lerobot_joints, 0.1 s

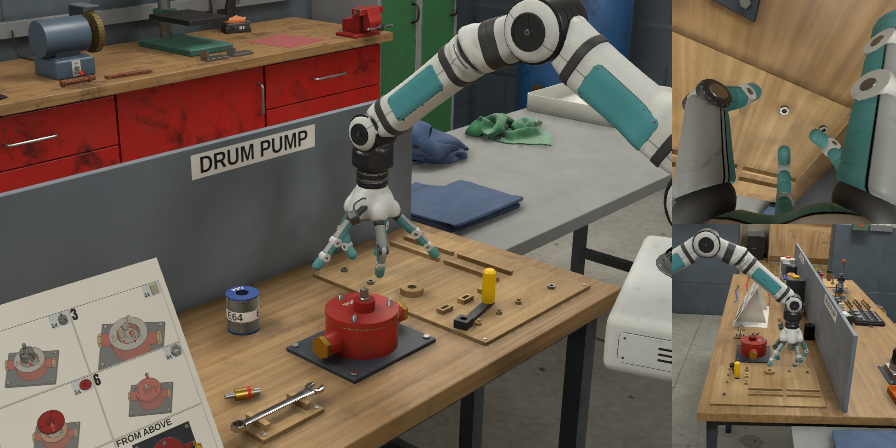R joints 18 49 80 0 51 32, 667 -196 900, 1 0 -100, 64 -77 1, 77, tips 0 -54 147, 113 -37 129, 25 35 144, -25 35 144, -113 -37 129. Torso joints 701. Base. Camera -1 1384 1613, 40 -85 -35, -91 -42 -1
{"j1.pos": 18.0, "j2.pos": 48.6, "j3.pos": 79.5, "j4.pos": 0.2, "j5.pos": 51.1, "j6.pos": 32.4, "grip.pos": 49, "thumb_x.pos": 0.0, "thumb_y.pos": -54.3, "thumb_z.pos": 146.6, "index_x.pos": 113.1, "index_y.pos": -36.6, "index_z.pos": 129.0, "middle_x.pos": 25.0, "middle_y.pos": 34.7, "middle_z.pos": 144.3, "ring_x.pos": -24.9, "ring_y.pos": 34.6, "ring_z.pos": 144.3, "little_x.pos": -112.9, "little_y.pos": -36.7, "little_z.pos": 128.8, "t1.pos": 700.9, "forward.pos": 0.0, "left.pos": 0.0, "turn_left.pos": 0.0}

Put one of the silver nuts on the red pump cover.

{"j1.pos": 18.2, "j2.pos": 50.3, "j3.pos": 78.1, "j4.pos": 0.2, "j5.pos": 51.7, "j6.pos": 32.0, "grip.pos": 37, "thumb_x.pos": 0.0, "thumb_y.pos": -43.7, "thumb_z.pos": 145.1, "index_x.pos": 113.0, "index_y.pos": -36.6, "index_z.pos": 129.1, "middle_x.pos": 19.0, "middle_y.pos": 26.2, "middle_z.pos": 133.6, "ring_x.pos": -18.9, "ring_y.pos": 26.1, "ring_z.pos": 133.6, "little_x.pos": -112.9, "little_y.pos": -36.8, "little_z.pos": 128.7, "t1.pos": 701.0, "forward.pos": 0.0, "left.pos": 0.1, "turn_left.pos": 0.0}
